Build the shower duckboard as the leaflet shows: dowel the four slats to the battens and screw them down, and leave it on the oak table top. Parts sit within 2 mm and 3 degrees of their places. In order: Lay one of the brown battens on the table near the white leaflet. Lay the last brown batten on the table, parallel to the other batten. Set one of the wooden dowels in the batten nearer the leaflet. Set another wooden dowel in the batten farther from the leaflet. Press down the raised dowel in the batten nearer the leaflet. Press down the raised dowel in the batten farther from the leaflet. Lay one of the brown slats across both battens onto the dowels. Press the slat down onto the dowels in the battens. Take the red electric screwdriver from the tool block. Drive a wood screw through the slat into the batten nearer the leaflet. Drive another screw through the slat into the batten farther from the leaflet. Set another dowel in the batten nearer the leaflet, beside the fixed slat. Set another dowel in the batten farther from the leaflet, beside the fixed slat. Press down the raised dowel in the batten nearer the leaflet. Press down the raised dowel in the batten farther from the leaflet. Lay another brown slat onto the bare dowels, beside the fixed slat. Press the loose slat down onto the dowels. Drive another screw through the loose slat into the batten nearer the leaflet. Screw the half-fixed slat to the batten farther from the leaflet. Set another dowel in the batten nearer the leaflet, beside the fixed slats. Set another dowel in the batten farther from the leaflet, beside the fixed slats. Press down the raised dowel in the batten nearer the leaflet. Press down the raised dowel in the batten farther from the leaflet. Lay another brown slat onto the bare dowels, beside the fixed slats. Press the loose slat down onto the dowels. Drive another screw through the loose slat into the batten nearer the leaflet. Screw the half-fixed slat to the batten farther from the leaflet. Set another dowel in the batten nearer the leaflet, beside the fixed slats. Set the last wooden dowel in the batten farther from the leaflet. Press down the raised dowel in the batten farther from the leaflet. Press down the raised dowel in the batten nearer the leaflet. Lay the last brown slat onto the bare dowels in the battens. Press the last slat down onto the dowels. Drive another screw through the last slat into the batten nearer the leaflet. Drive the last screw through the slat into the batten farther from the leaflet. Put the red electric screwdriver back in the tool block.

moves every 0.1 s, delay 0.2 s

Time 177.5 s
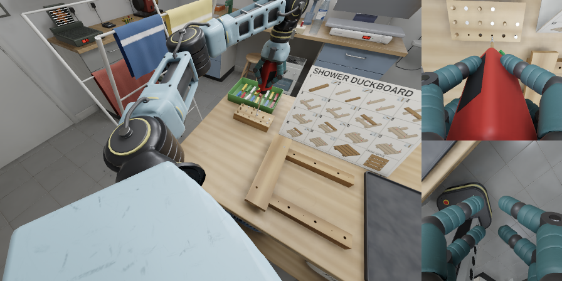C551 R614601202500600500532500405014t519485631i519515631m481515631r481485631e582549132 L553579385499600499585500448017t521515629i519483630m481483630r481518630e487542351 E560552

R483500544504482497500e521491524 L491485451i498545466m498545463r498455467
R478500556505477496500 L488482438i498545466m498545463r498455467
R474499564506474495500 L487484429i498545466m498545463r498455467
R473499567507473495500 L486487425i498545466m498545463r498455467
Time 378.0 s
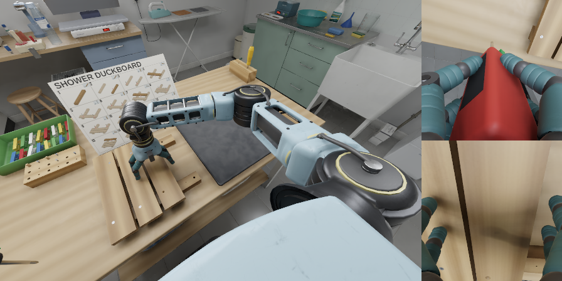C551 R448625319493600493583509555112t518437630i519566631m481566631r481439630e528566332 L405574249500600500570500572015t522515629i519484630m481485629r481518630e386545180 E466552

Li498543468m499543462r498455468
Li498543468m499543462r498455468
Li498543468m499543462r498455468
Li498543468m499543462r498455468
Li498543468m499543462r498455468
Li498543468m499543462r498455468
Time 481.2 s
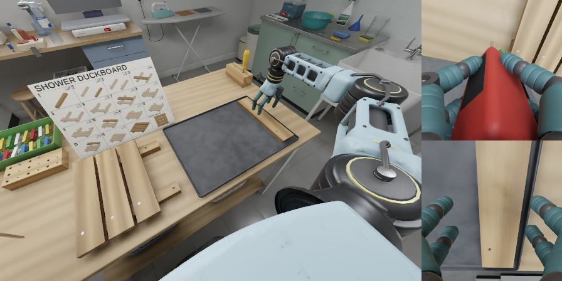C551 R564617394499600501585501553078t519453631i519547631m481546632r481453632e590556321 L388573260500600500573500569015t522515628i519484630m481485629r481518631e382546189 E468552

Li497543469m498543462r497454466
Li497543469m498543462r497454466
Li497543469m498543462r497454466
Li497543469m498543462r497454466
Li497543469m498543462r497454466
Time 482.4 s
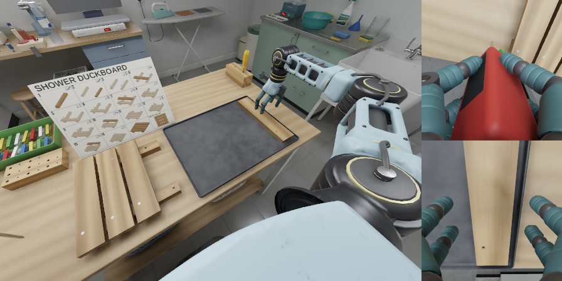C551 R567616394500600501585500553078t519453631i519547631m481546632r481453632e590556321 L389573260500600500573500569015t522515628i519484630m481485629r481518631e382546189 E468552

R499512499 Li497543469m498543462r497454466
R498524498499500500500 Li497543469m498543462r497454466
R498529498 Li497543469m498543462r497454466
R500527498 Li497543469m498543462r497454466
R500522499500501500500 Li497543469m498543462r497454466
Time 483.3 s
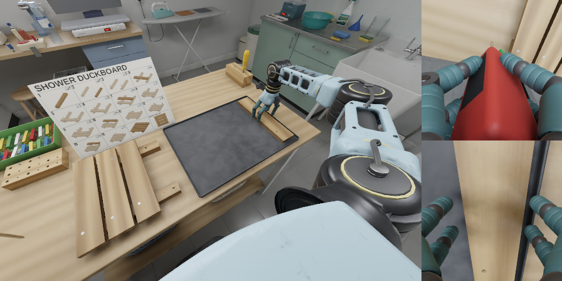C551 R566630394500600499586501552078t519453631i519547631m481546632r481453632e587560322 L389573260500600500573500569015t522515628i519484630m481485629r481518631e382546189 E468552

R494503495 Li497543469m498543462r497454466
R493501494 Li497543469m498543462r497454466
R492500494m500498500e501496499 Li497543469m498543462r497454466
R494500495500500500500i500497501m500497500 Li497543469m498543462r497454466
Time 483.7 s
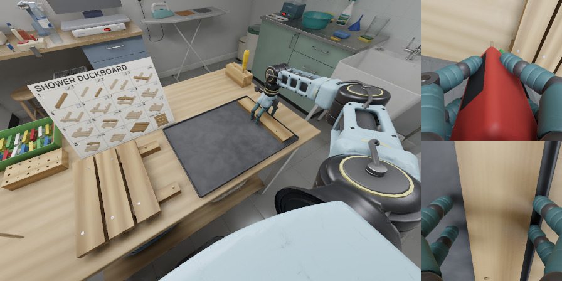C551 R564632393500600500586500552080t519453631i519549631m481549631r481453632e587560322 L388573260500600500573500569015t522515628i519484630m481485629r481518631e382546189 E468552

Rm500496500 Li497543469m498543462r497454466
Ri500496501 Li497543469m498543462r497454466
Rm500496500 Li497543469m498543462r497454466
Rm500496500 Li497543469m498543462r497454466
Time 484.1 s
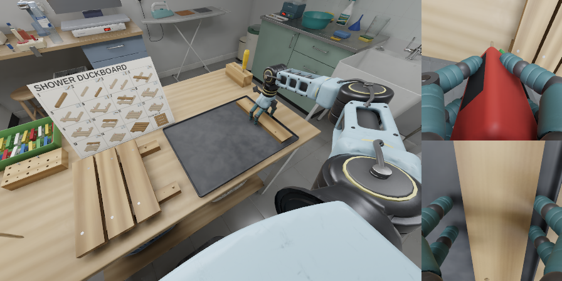C551 R563632392500600500586500552080t519453631i519549631m481549631r481453632e588559322 L388573260500600500573500569015t522515628i519484630m481485629r481518631e382546189 E468552

Ri500497500m500496500 Li497543469m498543462r497454466
Ri500497500m500496500 Li497543469m498543462r497454466
Rt500505500i500499500m500497500r500504499 Li497543469m498543462r497454466
Ri500501500m500499501r500504500 Li497543469m498543462r497454466
Rt500505500r500504500 Li497543469m498543462r497454466
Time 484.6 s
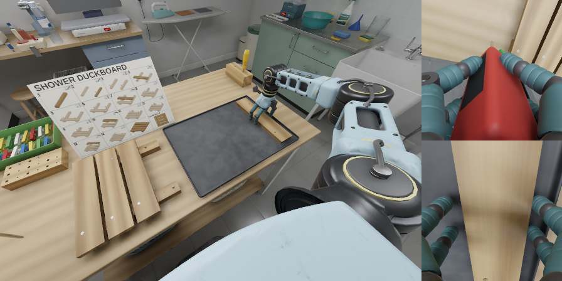C551 R563632392500600500586500552078t519453631i519547631m481547631r481453632e588559322 L388573260500600500573500569015t522515628i519484630m481485629r481518631e382546189 E468552

Rt500505500r500505500 Li497543469m498543462r497454466
Rt500505500m500499500 Li497543469m498543462r497454466
Rt500505500m500501500r500505500 Li497543469m498543462r497454466
Rt500505500r500505500 Li497543469m498543462r497454466
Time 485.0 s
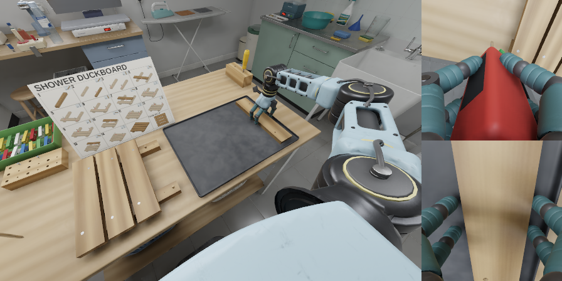C551 R563632392500600500586500552073t519459631i519548631m481548631r481458631e588559322 L389573260500600500573500569015t522515628i519484630m481485629r481518631e382546189 E468552

Rt500505500r500505500 Li497543469m498543462r497454466
Rt500499500r500505500 Li497543469m498543462r497454466
Rt500499500r500505500 Li497543469m498543462r497454466
Rt500501500i500499500r500501500 Li497543469m498543462r497454466
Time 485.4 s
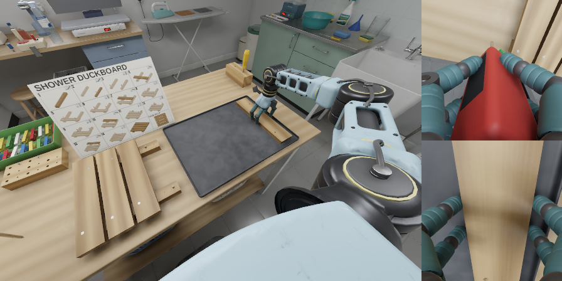C551 R563632392500600500585500552068t519464631i519548631m481549631r481464631e588559322 L389573260500600500573500569015t522515628i519484630m481485629r481518631e382546189 E468552

Rt500512498i500482500m500483500r500516497 Li497543469m498543462r497454466
Rt500523495i500466496m500466496r500532491 Li497543469m498543462r497454466
Rt500529491i500455490m500455490r500542483 Li497543469m498543462r497454466
Rm500456491r500541484 Li497543469m498543462r497454466
Rt500527492 Li497543469m498543462r497454466
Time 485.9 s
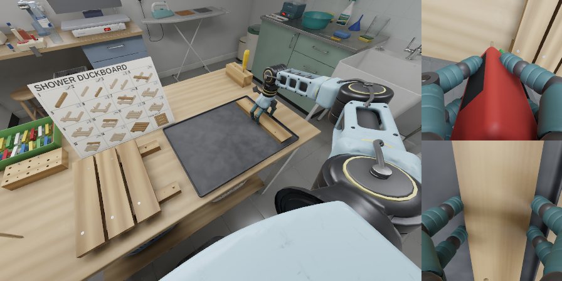C551 R563632392500600500586500552063t519466630i519546631m481546631r481467631e588559322 L389573260500600500573500569015t522515628i519484630m481485629r481518631e382546189 E468552

Li497543469m498543462r497454466
Li497543469m498543462r497454466
Li497543469m498543462r497454466
Li497543469m498543462r497454466
R501497499 Li497543469m498543462r497454466
R500487499 Li497543469m498543462r497454466
R497476497 Li497543469m498543462r497454466
R487471490 Li497543469m498543462r497454466
R474472483 Li497543469m498543462r497454466
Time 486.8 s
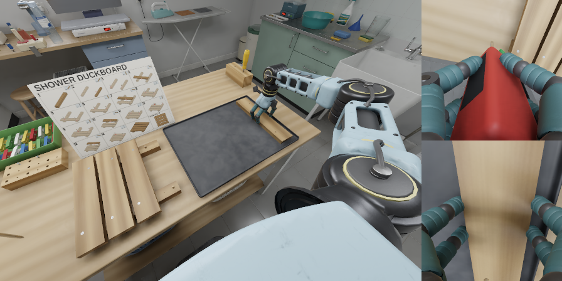C551 R563630392500600500586500552063t519467630i519546631m481546631r481467631e589558321 L389573260500600500573500569015t522515628i519484630m481485629r481518631e382546189 E468552

R458476473 Li497543469m498543462r497454466
R446479466 Li497543469m498543462r497454466
R439482462 Li497543469m498543462r497454466
R437484460 Li497543469m498543462r497454466
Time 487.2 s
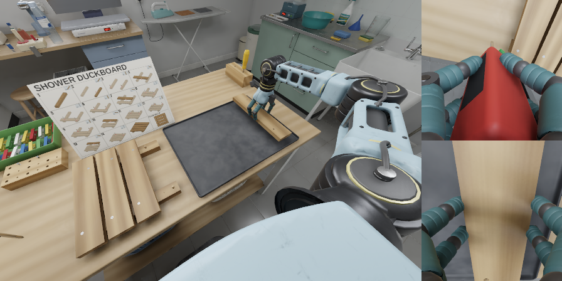C551 R555622388500600500586500552063t519467630i519546631m481546631r481467631e590556320 L389573260500600500573500569015t522515628i519484630m481485629r481518631e382546189 E468552

R436486459 Li497543469m498543462r497454466
R436488459 Li497543469m498543462r497454466
R435491459e475500516 Li497543469m498543462r497454466
R435494459e469501518 Li497543469m498543462r497454466
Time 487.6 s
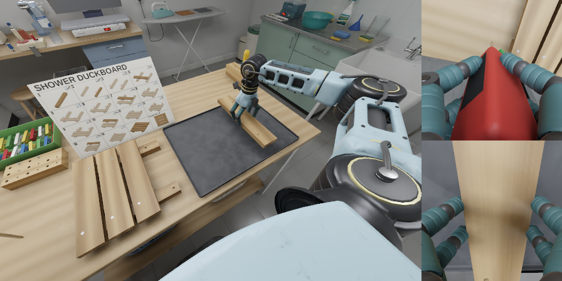C551 R531616373501600500586499552063t519467630i519546631m481546631r481467631e588556322 L389573260500600500573500569015t522515628i519484630m481485629r481518631e382546189 E468552

R435497458e464500519 Li497543469m498543462r497454466
R435498458 Li497543469m498543462r497454466
R435498458 Li497543469m498543462r497454466
R436499458 Li497543469m498543462r497454466
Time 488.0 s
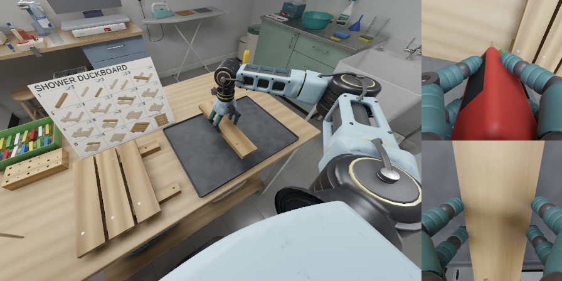C551 R508615358501600500586499552063t519467630i519546631m481546631r481467631e576556329 L389573260500600500573500569015t522515628i519484630m481485629r481518631e382546189 E468552

R436500459 Li497543469m498543462r497454466
R436502459 Li497543469m498543462r497454466
R437503459 Li497543469m498543462r497454466
R437505459 Li497543469m498543462r497454466
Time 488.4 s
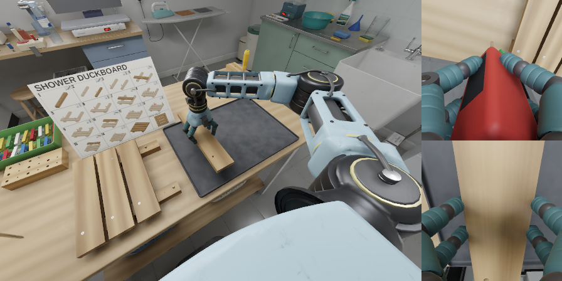C551 R485615344501600500586499552063t519467630i519546631m481546631r481467631e558558333 L389573260500600500573500569015t522515628i519484630m481485629r481518631e382546189 E468552

R438506460500501501500 Li497543469m498543462r497454466
R440507461 Li497543469m498543462r497454466
R446506465 Li497543469m498543462r497454466
R455505470500500501500 Li497543469m498543462r497454466
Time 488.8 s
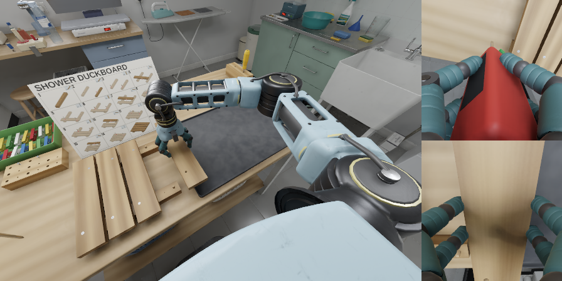C551 R463617330501600499586499551063t519467630i519546631m481546631r481467631e537560332 L389573260500600500573500569015t522515628i519484630m481485629r481518631e382546189 E468552

R467503478 Li497543469m498543462r497454466
R478502484 Li497543469m498543462r497454466
R489500492 Li497543469m498543462r497454466
R496499496 Li497543469m498543462r497454466
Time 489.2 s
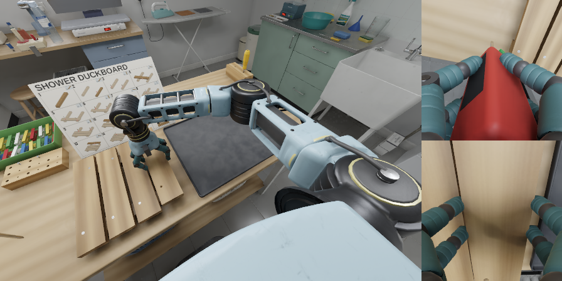C551 R447619321501600499586499551063t519467630i519546631m481546631r481467631e523562328 L389573260500600500573500569015t522515628i519484630m481485629r481518631e383546189 E468552

Li497543469m498543462r497454466
Li497543469m498543462r497454466
Li497543469m498543462r497454466
Li497543469m498543462r497454466
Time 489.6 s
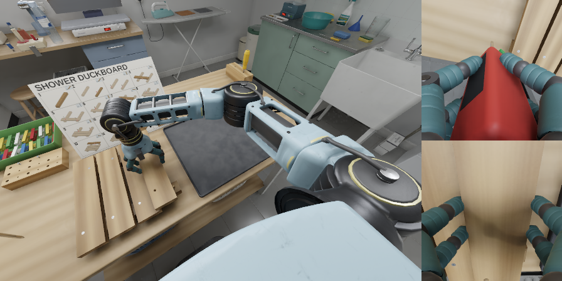C551 R445620319500600499586500551063t519467630i519546631m481546631r481467631e521562327 L389573260500600500573500569015t522515628i519484630m481485629r481518631e382546189 E468552

Li497543470m498543462r497454467
R503499500 Li497543470m498543462r497454467
Li497543469m498543462r497454466
R503499500 Li497543469m498543462r497454466
Li497543469m498543462r497454466
Li497543469m498543462r497454466
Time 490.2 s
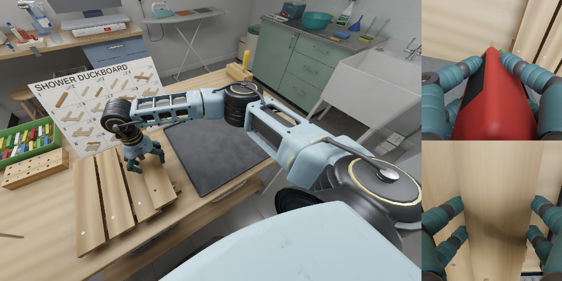C551 R445620319500600499586500551063t519467630i519546631m481546631r481467631e522562328 L389573260500600500573500569015t522515628i519484630m481485629r481518631e382546189 E468552

R502498500 Li497543469m498543462r497454466
Rt500526493r500539485 Li497543469m498543462r497454466
R506499502498500502500 Li497543469m498543462r497454466
R514501506495500506500 Li497543469m498543462r497454466
R517504508494500507500 Li497543469m498543462r497454466
R515506507496500506500 Li497543469m498543462r497454466
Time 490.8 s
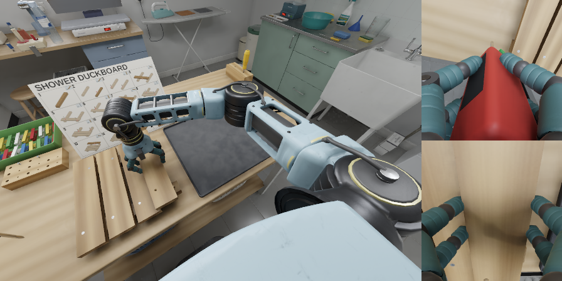C551 R446620319500600499586501551063t519467630i519546631m481546631r481467631e523562328 L389573260500600500573500569015t522515628i519484630m481485629r481518631e383546189 E468552

R509506503 Li497543469m498543462r497454466
R504504500499500501500 Li497543469m498543462r497454466
Li497543469m498543462r497454466
Li497543469m498543462r497454466
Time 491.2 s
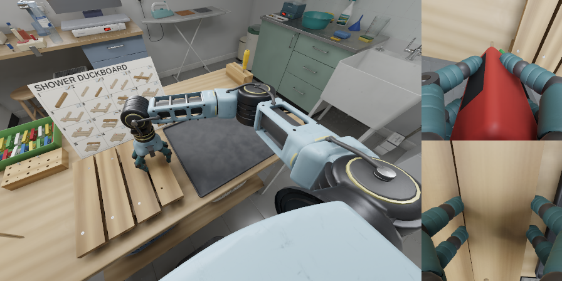C551 R450622322492599493586510551063t519467630i519546631m481546631r481467631e530565330 L389573260500600500573500569015t522515628i519484630m481485629r481518631e382546189 E468552

Li497543469m498543462r497454466
Li497543469m498543462r497454466
R502499500 Li497543469m498543462r497454466
R502501500 Li497543469m498543462r497454466
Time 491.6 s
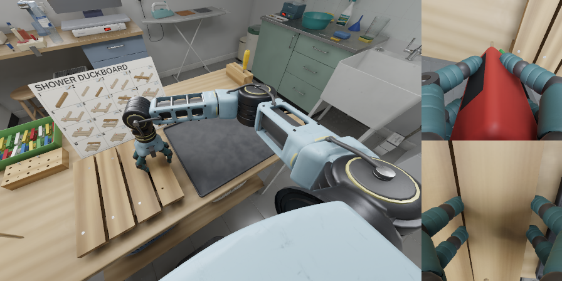C551 R450623322493599493586510551063t519467630i519546631m481546631r481467631e531565330 L389573260500600500573500569015t522515628i519484630m481485629r481518631e383546189 E468552

R501503499500499500500 Li497543469m498543462r497454466
R501504499 Li497543469m498543462r497454466
R502503499 Li497543469m498543462r497454466
Li497543469m498543462r497454466
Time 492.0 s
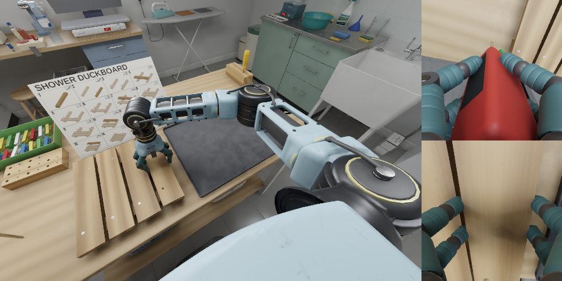C551 R450624322493599493585510551063t519467630i519546631m481546631r481467631e531565330 L389573260500600500573500569015t522515628i519484630m481485629r481518631e382546189 E468552

Li497543469m498543462r497454466
Li497543469m498543462r497454466
Li497543469m498543462r497454466
R502500500 Li497543469m498543462r497454466
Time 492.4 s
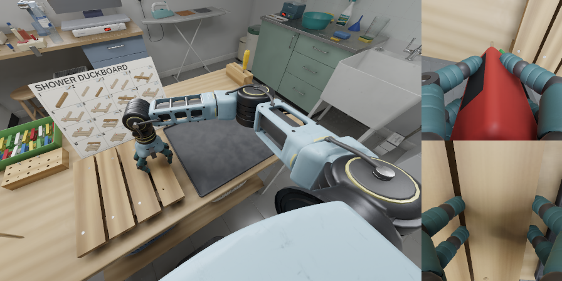C551 R450624322494600494586508551063t519467630i519546631m481546631r481467631e530565330 L389573260500600500573500569015t522515628i519484630m481485629r481518631e383546190 E468552

Li497543469m498543462r497454466
R502498500 Li497543469m498543462r497454466
R502499500t500513497i500477498m500477498r500521495 Li497543469m498543462r497454466
Rt500501500i500501500m500501500r500501500 Li497543469m498543462r497454466
Rt500498500i500502500m500502500r500498500 Li497543469m498543462r497454466
R502499500t500496500i500504500m500504500r500496500 Li497543469m498543462r497454466
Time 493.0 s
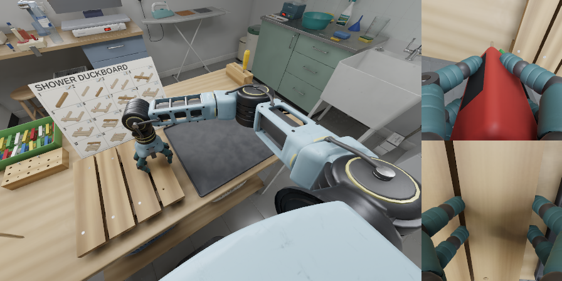C551 R450624322494600494586508551065t519466630i519547631m481547631r481466631e530565330 L389573260500600500573500569015t522515628i519484630m481485629r481518631e382546190 E468552

Rt500486500i500510500m500510500r500486500 Li497543469m498543462r497454466
Rt500482500i500511500m500511500r500482499 Li497543469m498543462r497454466
Rt500488500i500505500m500505500r500487500 Li497543469m498543462r497454466
Rt500496500i500497500m500498500r500495500 Li497543470m498543462r497454467
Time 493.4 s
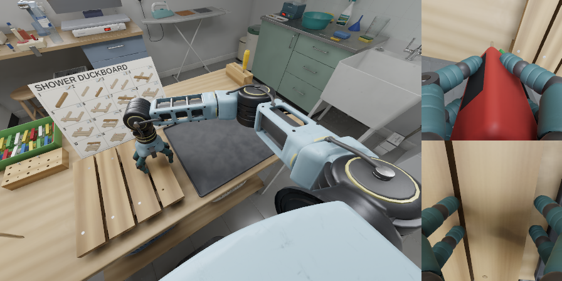C551 R450624322493600493585510551087t519452631i519556631m481556631r481454631e531565330 L389573260500600500573500569015t522515628i519484630m481485629r481518631e382546189 E468552

Rt500501500i500494500m500494500 Li497543470m498543462r497454467
Li497543469m498543462r497454466
Li497543469m498543462r497454466
Li497543469m498543462r497454466
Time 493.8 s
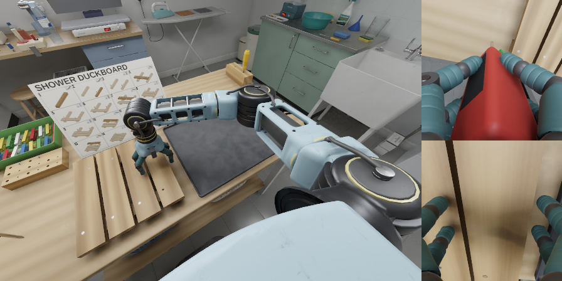C551 R450624322493599493585510551087t519449631i519552631m481552631r481448631e531565330 L389573260500600500573500569015t522515628i519484630m481485629r481518631e382546189 E468552

Rm500499500 Li497543470m498543462r497454467
Li497543470m498543462r497454467
R501497499 Li497543469m498543462r497454466
R501493499 Li497543469m498543462r497454466
R502489499 Li497543469m498543462r497454466
R502486499 Li497543470m498543462r497454467
R504485497 Li497543470m498543462r497454467
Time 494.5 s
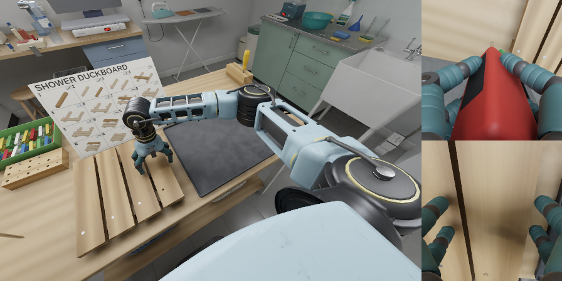C551 R450622322493599493585510551087t519449631i519552631m481552631r481448631e531564331 L389573260500600500573500569015t522515628i519484630m481485629r481518631e382546189 E468552

R506487494 Li497543469m498543462r497454466
R509490490501500499500 Li497543469m498543462r497454466
R511494486 Li497543469m498543462r497454466
R514497482502500498500t500513500i500488500m500489500r500511500 Li497543470m498543462r497454467
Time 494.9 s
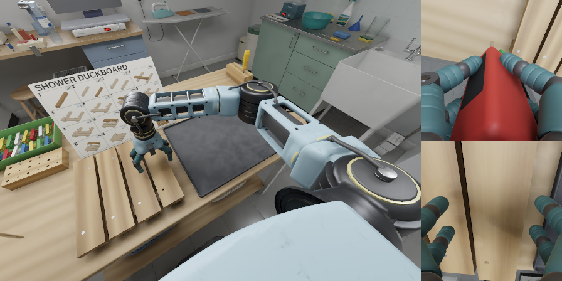C551 R451618320493600493585510551087t519449631i519552631m481552631r481448631e532563331 L389573260500600500573500569015t522515628i519484630m481485629r481518631e382546189 E468552

R516499479502500498500 Li497543470m498543462r497454467
R518500477502500498500t500513500i500489500m500489500r500511500 Li497543469m498543462r497454466
R518500476502500497500t500512500i500489500m500489500r500511500 Li497543469m498543462r497454466
R518500477t500512500i500488500m500489500r500511500e503497501 Li497543469m498543462r497454466
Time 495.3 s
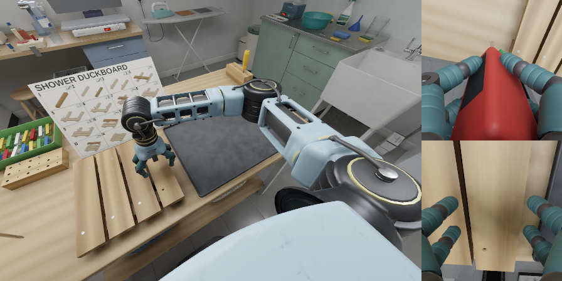C551 R456617313495600496585507551064t519462631i519541631m481542631r481458631e534562332 L389573260500600500573500569015t522515628i519484630m481485629r481518631e382546189 E468552

R516500479501500497500t500511500i500488500m500488500r500512500 Li497543470m498543462r497454467
R515500481501500498500t500505500i500489500m500489500r500511500 Li497543470m498543462r497454467
R514501482501500498500t500503500i500495500m500494500r500506500 Li497543469m498543462r497454466
R512501484t500501500m500498499r500502499 Li497543469m498543462r497454466
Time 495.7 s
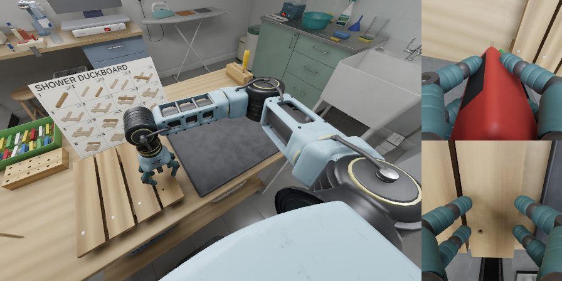C551 R461618307497600498586503551039t519474631i519530631m481530632r481470631e535562332 L389573260500600500573500569015t522515628i519484630m481485629r481518631e382546190 E468552

R511501487501500499500t500507499i500491498m500491498r500509498 Li497543469m498543462r497454466
R509502489501500499500t500501500i500498499m500498499r500502499 Li497543470m498543462r497454467
R507503492t500505499i500491498m500491498r500509498 Li497543470m498543462r497454467
R505505494500500499500t500497501i500502501m500502501r500498501 Li497543469m498543462r497454466
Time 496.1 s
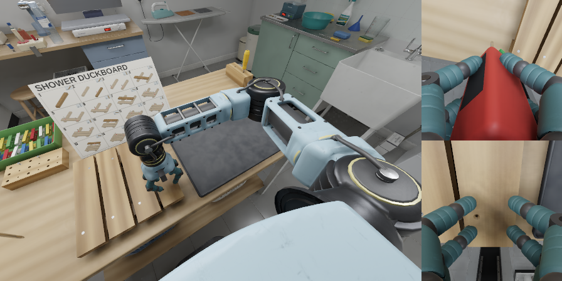C551 R465618301499600500586501551027t519479630i519522630m481522630r481478630e536562332 L389574260500600500573500569015t522515628i519484630m481485629r481518631e382546190 E468552

R504506496i500503501 Li497543469m498543462r497454466
R503506497 Li497543470m498543462r497454467
R503506499t500499500 Li497543470m498543462r497454467
R502506499 Li497543469m498543462r497454466
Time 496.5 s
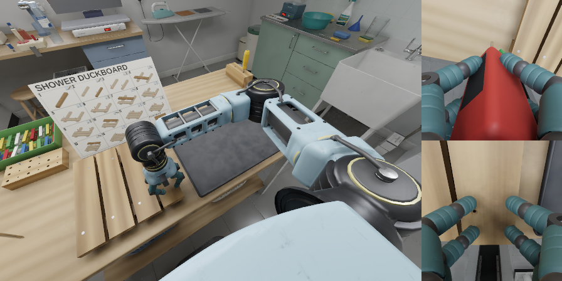C551 R466620299500600500586500551031t519476631i519523631m481523631r481477631e536563332 L389574260500600500573500569015t522515628i519484630m481485629r481518631e382546190 E468552

R502507500 Li497543469m498543462r497454466
R501509499 Li497543470m498543462r497454467
R501511500 Li497543470m498543462r497454467
R501513500 Li497543469m498543462r497454466
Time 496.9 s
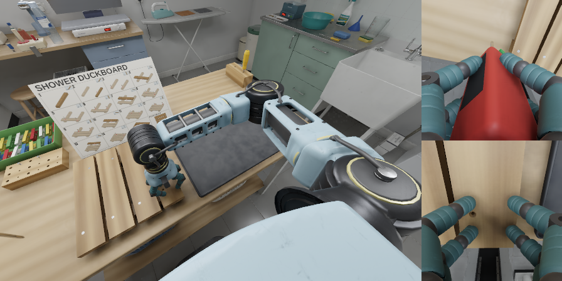C551 R466622300500600500586500551032t519476631i519524631m481524631r481476631e536564332 L389573261500600500573500569015t522515628i519484630m481485629r481518631e382546190 E468552

R502514500 Li497543469m498543462r497454466
R502515500 Li497543470m498543462r497454467
Li497543470m498543462r497454467
Rt500499500 Li497543470m498543462r497454467
